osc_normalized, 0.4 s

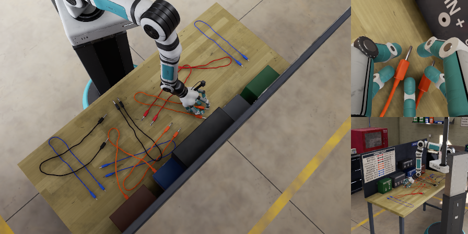R 487 368 35, 42 57 -71, 62 -75 -23, 46, tips 0 -31 147, 29 -10 146, 18 25 146, -18 25 146, -30 -10 147. Base. Camera 868 15 1351, -27 15 -95, 37 93 4

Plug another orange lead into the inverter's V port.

[-0.001, -0.001, -0.040, 0.000, 0.000, 0.000, 0.44, 0.000, 0.009, 0.003, 0.000, 0.000, 0.000, 0.000, 0.000, 0.000, 0.003, -0.006, 0.003, 0.007, 0.004, -0.006, 0.000, 0.000, 0.000]
